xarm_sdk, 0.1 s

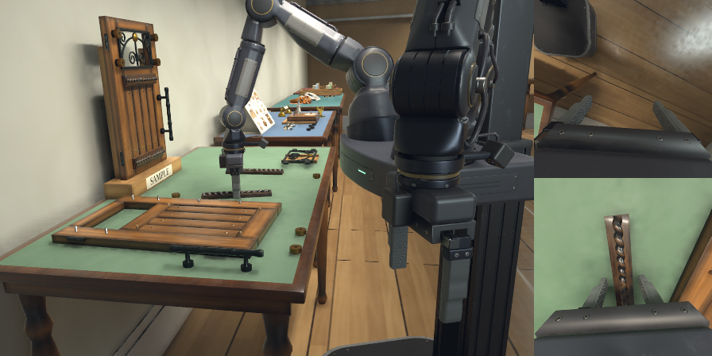R 436 -289 16, 0 0 -100, 11 99 0, 56. L 282 520 133, 0 0 -100, 0 100 0, 110. Base. Camera 517 934 385, -14 -96 -26, -99 15 -4
right.set_servo_cartesian([435.6, -288.6, 15.7, 179.9, 0.0, 173.6])
right.set_gripper_position(432)
left.set_servo_cartesian([282.1, 520.3, 133.2, -180.0, -0.1, 180.0])
left.set_gripper_position(850)
base.move(0.0, 0.0, 0.0)

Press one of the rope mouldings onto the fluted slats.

right.set_servo_cartesian([435.5, -288.0, 16.0, 179.9, 0.0, 173.6])
right.set_gripper_position(123)
left.set_servo_cartesian([282.2, 520.3, 133.2, -180.0, -0.1, 180.0])
base.move(0.1, 0.1, 0.0)
